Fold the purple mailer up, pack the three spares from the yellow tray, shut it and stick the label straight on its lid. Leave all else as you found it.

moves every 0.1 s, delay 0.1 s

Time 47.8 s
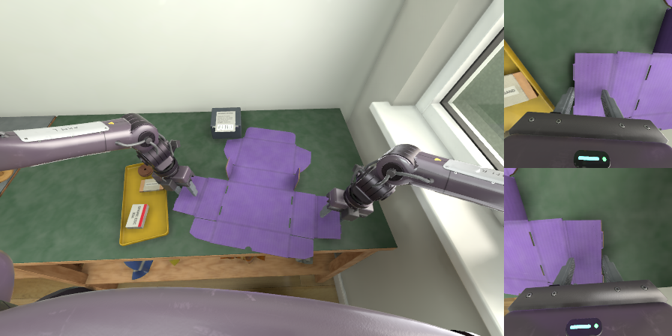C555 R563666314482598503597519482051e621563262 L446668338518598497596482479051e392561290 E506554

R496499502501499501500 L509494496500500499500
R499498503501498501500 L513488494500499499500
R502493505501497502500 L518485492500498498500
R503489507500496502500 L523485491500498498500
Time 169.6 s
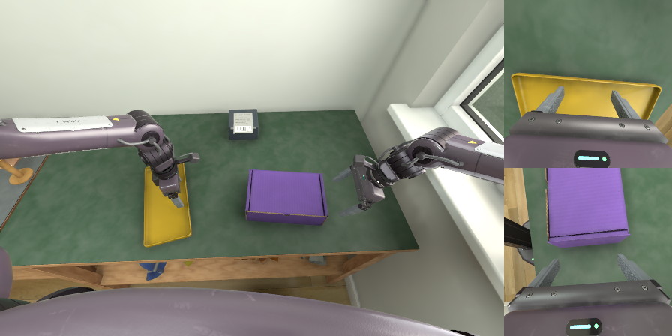C555 R569655326453588504509500600110e622553261 L440666336501600500525500403090e394554293 E506554

L501509499e507501506
Le504503503
hold
L500499499500500500500
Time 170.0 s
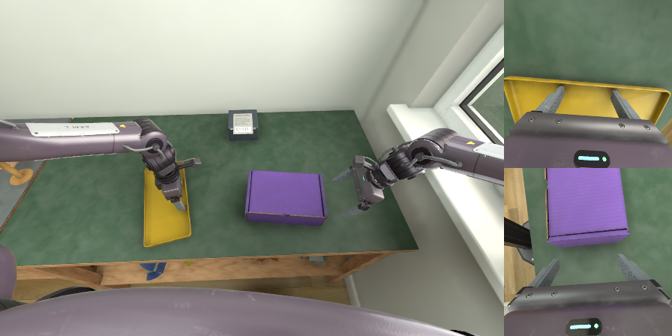C555 R569656326453588504509500600110e622554261 L439671336500600500525500403090e396557294 E506554

hold
R500497500e500506499 Le501505501
R499485500e503500498 L503499500500499500500
R497472499 L507499500
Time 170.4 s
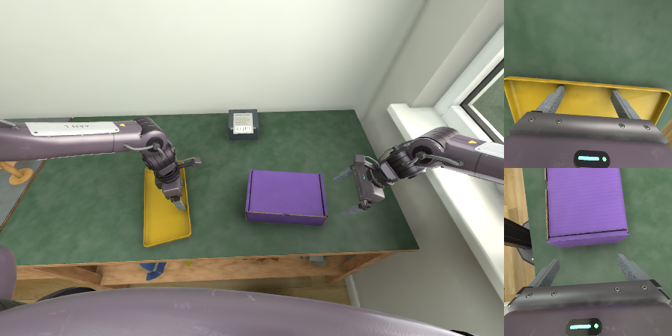C555 R569654326453588504509500600110e622552261 L440669336500600500525500403090e396556294 E506554

R493470503500502499500 L515498502
R490477505498506498500 L521500501500501500500
R490484506497511497500 L532500502500502500500
R492491505496515496500 L541500503500503500500
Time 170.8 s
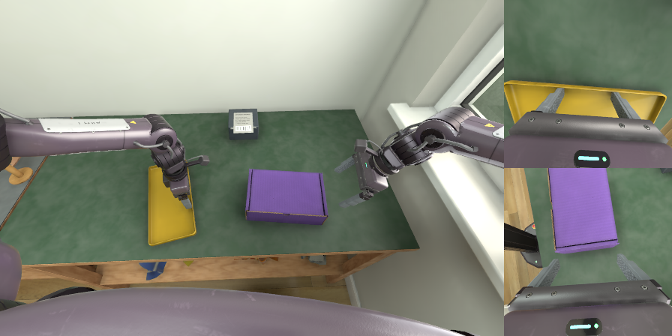C555 R566642328455589506515501599110e623549260 L447669337500600500525500403090e399557297 E506554

R493494505495517496500 L546499503501504500500
R492495505495517496500 L548499503501504500500
R492495504496517495500 L547500502500503500500e537504517
R492495504496518495500 L545499503500503499500e537503515
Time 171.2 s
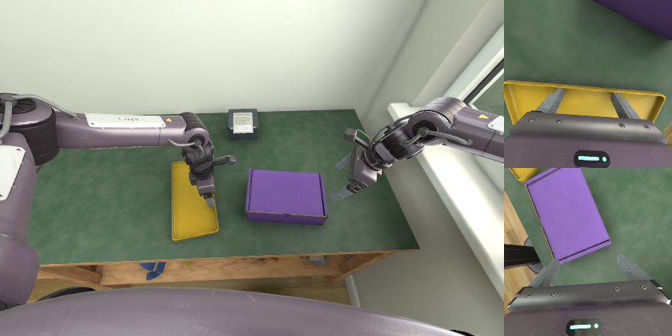C555 R562640331463593509540507591110e622549262 L468669338500600500520500402090e412560304 E506554

R491495505495518495500e491495515 L538499503
R491495506495517495500e488493518 L531499502500502500500
R491495506496517495500 L522499501
R491496505496517496500 L514499501
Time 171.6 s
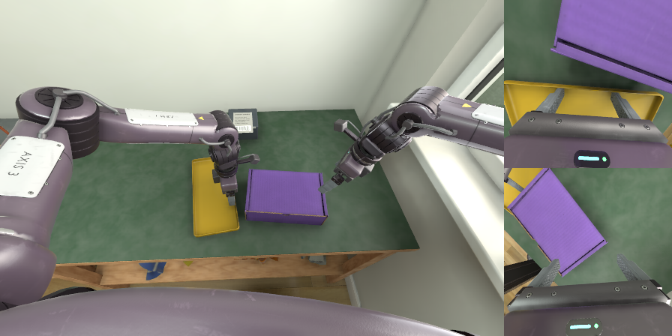C555 R558638333473596511564509576110e618547267 L484669340500600500516500401090e426561309 E506554

R491497504495517496500 L505497499
R491496505495517495500 L498492499
R491495505495518495500 L494480499
R491495504496516495500 L495470498
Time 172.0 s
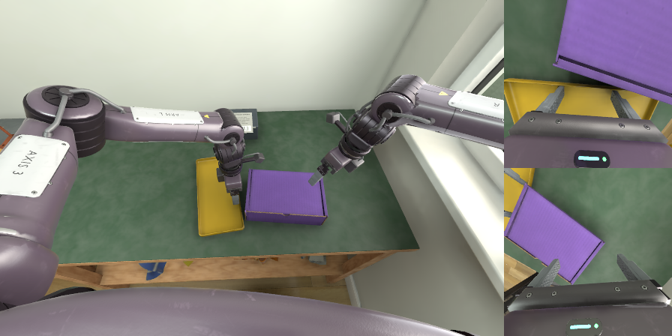C555 R555636336483598510582509556110e613546273 L485666340500600500516500401090e428561310 E506554

R495497502498510497500 L496478498
L498492499
hold
hold
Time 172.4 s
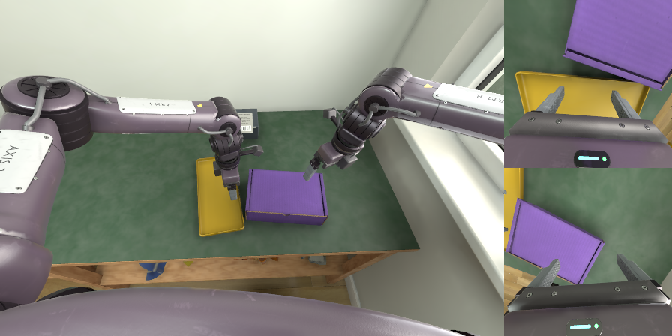C555 R554636337488599509589507545110e609546278 L485659339500600500516500401090e426557309 E506554

hold
R499499499
R498499498 L499499497
hold
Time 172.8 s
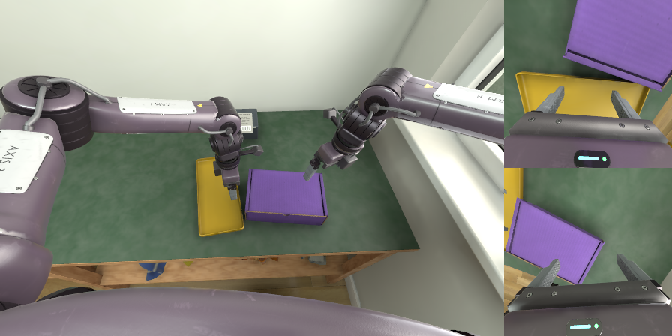C555 R553636337487599509589507545110e609546277 L485659339500600500516500401090e425557309 E506554

hold
hold
R496498502498507498500 L499479504500500500460
R492496504496515496500 L498460509501500500460
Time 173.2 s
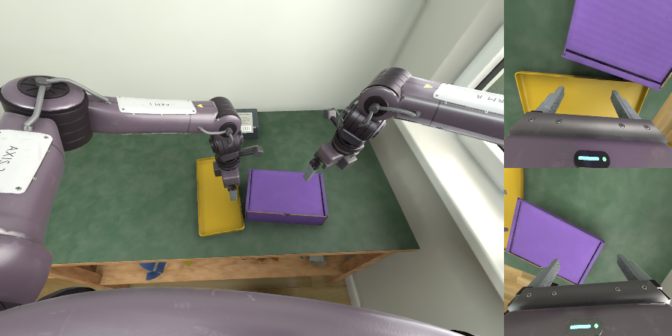C555 R553636337488599509590507544110e609546278 L484658339500600500516500401090e425557309 E506554

R489495505495517495500e477494518 L498464513506502498460
R490495505495517495500e472488519 L499478515512504496500
R491494505495518495500e472486517 L500484517515505496460
R491495505496516496500e473491516 L501486518516506496469
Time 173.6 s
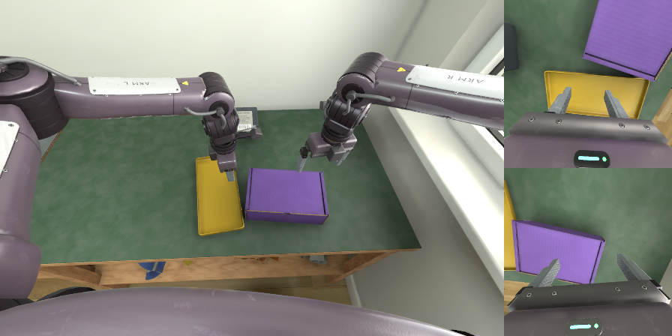C555 R549632340497600503598503518110e600541284 L484643346504599512513512401056e420549307 E506554

R495498502498510497500 L501489516516506495500
L502488517517506495500
R501499499500500500500 L502489517517506495500
L503489517516505495500
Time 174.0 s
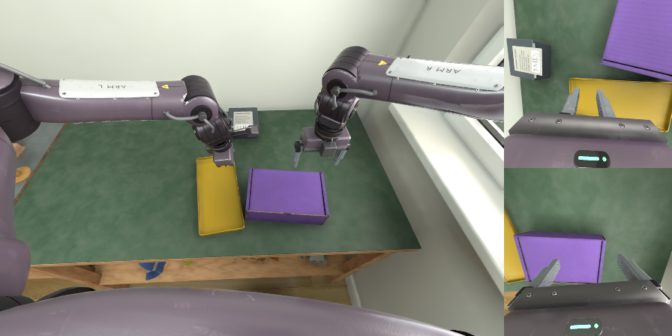C555 R548632341500600500600500506110e594539288 L485638354513593536505535407032e412547304 E506554

L502489517516505496500e487500492
L502490518516506496500
L502490518516506495500
L501491518516506495500
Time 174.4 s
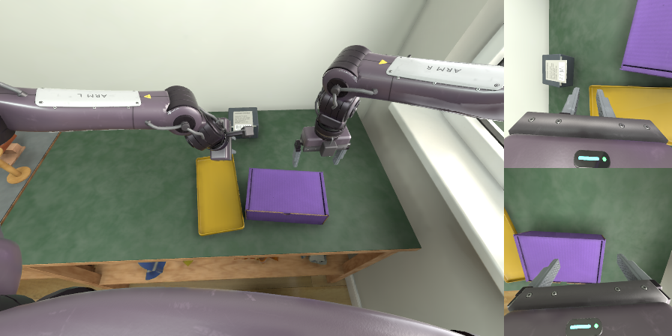C555 R548631341500600500600500506110e594539288 L486633363523580555501556417032e405547300 E506554

L501492519517506495500
L501494519517506495500
R500500498 L501498519516505495500e496509497
L501500520516505495500
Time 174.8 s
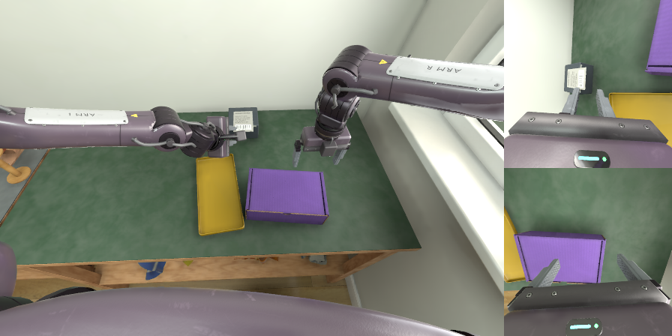C555 R548631341500600500600500506110e594539288 L487631372534562570499575434032e399551296 E506554

L501505518517506495500
L500511516517506495500e505526502
L500516515517506496500e510534503
L501521515517505497500e516541504
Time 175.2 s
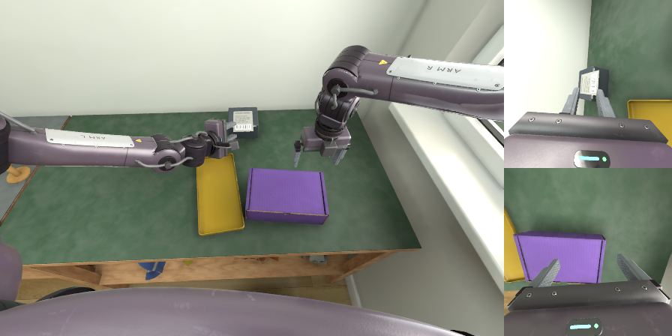C555 R548631341500600500600500506110e594539288 L487634380544541580500589454032e399558296 E506554

L504530514518503498500e527549505
L506535511517501500500
L506523504511500500500
hold
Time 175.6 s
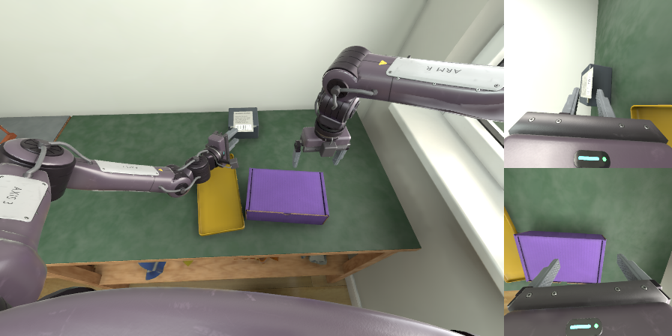C555 R548632341500600500600500506110e594539288 L488648386547520586500597477032e409577297 E506554

L501499498
hold
hold
hold
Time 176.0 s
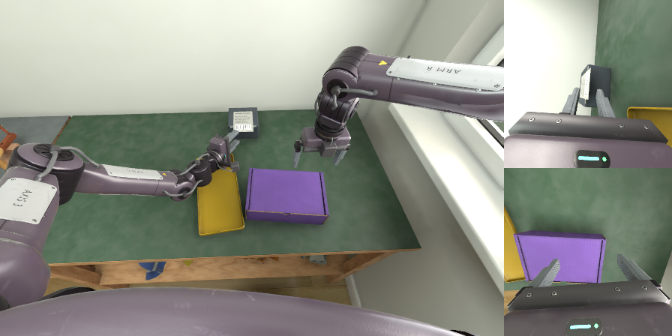C555 R548632341500600500600500506110e594539288 L488648386547518586501598479032e411580298 E506554

R501500500 L502499500
hold
hold
hold
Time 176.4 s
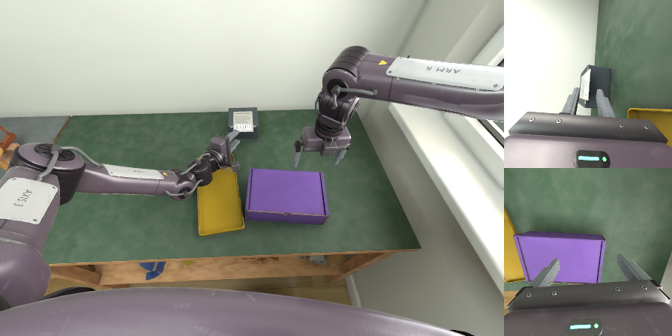C555 R548632341500600500600500506110e594539288 L489648386547519586501598478032e411580298 E506554

L506501510502500500500
L511503520504500500500
L512503519
L509500515
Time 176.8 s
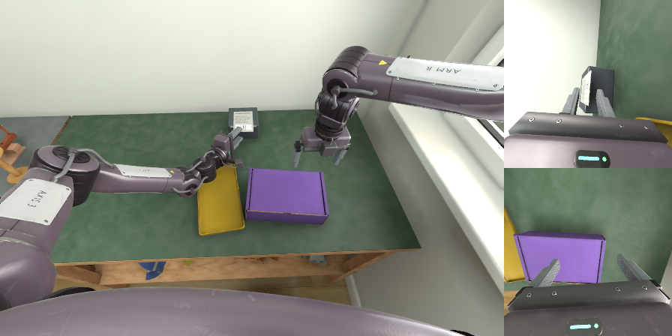C555 R548632342500600500600500506110e594539288 L492649392547516587501598482032e416583299 E506554

L505499509
L503499504
hold
hold
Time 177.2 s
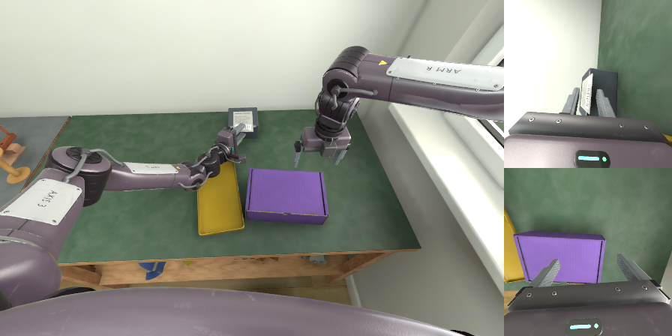C555 R548632341500600500600500506110e594539288 L494649396547516587501598482032e421585300 E506554

L500499499
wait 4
L500498498
hold
hold
hold
L500499499500500500468
hold
hold
hold
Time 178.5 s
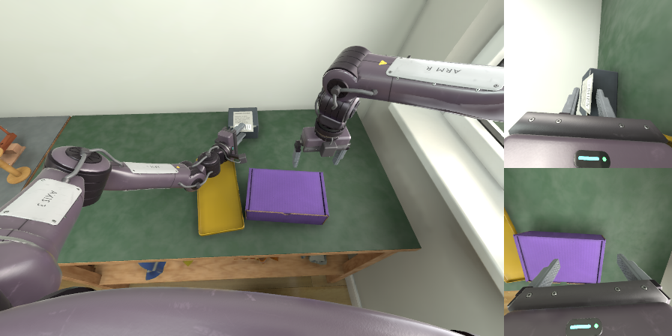C555 R548632341500600500600500506110e594539288 L494649396547516587501598482032e421585300 E506554

hold
hold
hold
hold
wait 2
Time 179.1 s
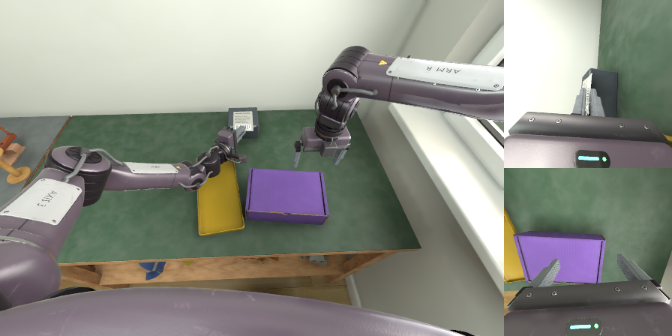C555 R548632341500600500600500506110e594539288 L494649396547516587501598482001e421585300 E506554

hold
hold
hold
hold
R500499499500500500460 L500496497
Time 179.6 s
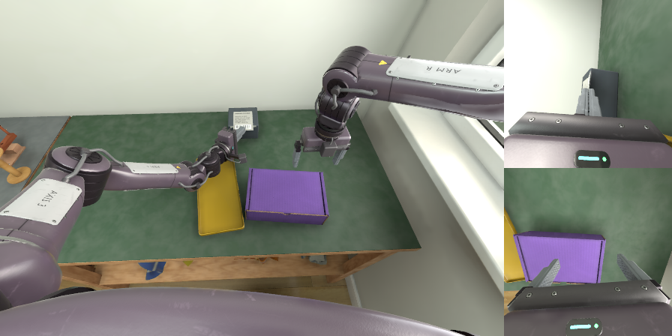C555 R548632341500600500600500506110e594539288 L494649396547515587501598482000e421585300 E506554

R500499499500500500460 L500491496
R500499498500500500460 L500486493e494490503
L500481490
R500499498500500500460 L501468485
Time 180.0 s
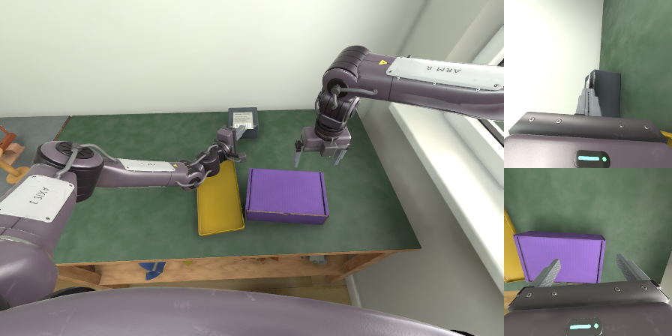C555 R548632341500600500600500506101e594539288 L494645394547516587501598482000e418582300 E506554

R500499499500500500460 L502459480
R500499499500500500460 L506464470e480479497
R500499499500500500468 L512474460501501500500e487486497
L517487455501502500500e494497497
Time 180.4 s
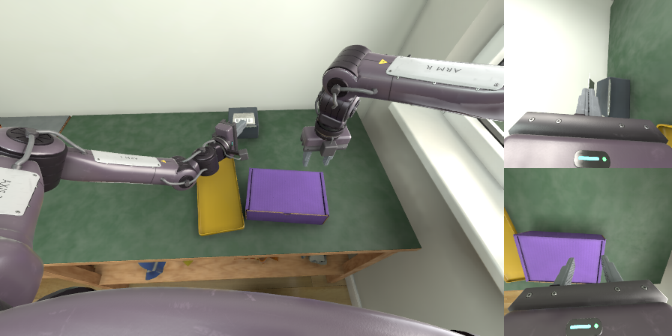C555 R548631341500600500600500506043e594539288 L496630383547516587501598482000e409572299 E506554

L519498453500503500500
R501500499 L520503451500503500500e499517493
L520502451501503500500
L520502451501503500500
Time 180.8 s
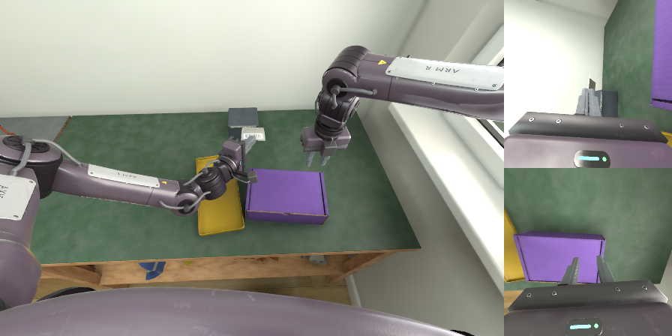C555 R548632342500600500600500506033e594539288 L504629362551516585500598482000e406574297 E506554

L521503451500503500500
L521503451
L520502451500502500500e511528492
L520502451500503499500e509532486
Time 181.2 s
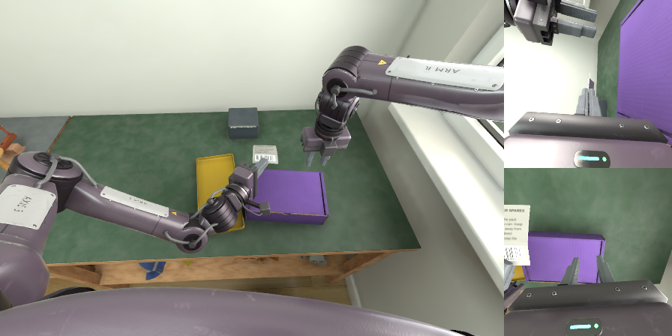C555 R548632342500600500600500506033e594539289 L512631341554516583499598482000e409583295 E506554

L522503453501503499500e510538479
L529507463501502500500e520538480
L534511474
L523507487
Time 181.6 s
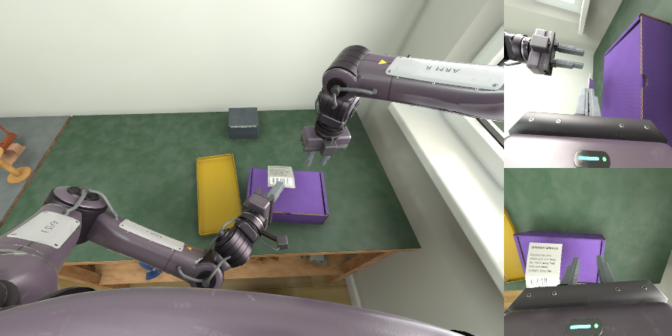C555 R548632342500600500600500506033e594539289 L524633323557516581499598482000e415599288 E506554

L508502496
hold
hold
hold
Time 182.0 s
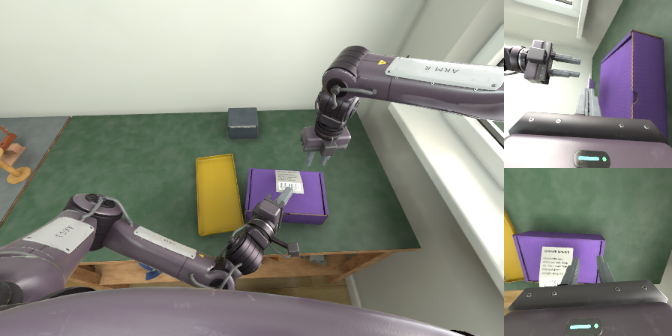C555 R548632342500600500600500506033e594539289 L528635321557516581499598482000e421603286 E506554

hold
R500499498
R499499498 L499500500
hold
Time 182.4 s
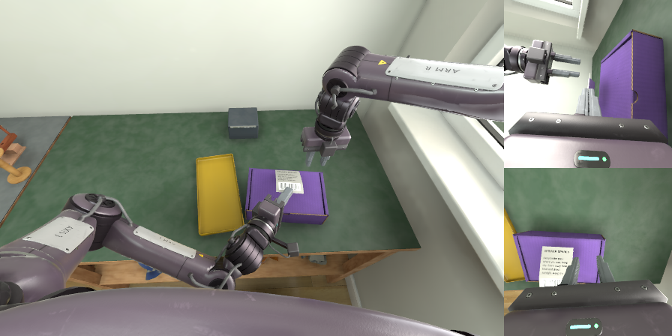C555 R548632342500600500600500506033e594539289 L528635321557516581499598482000e421603286 E506554

hold
hold
hold
R489504498 L500509499
R477510498 L500518499
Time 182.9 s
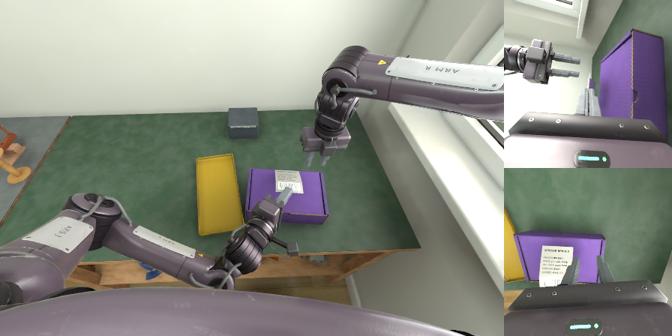C555 R548632342500600500600500506033e594539289 L527635321557516581499598482000e420603286 E506554

R472512499 L499519498
R473512499 L499516496
R474514498 L499514494
R477516497 L500511495
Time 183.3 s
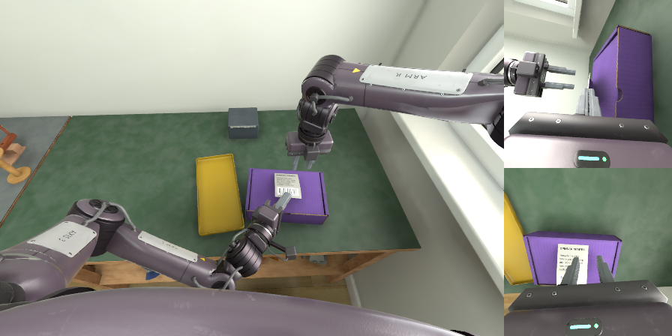C555 R537637342500600500600500506033e587543293 L528643321557515581499598482000e422606283 E506554

R484520496 L500507497
R491523496e491510504
R496520497
R499514499
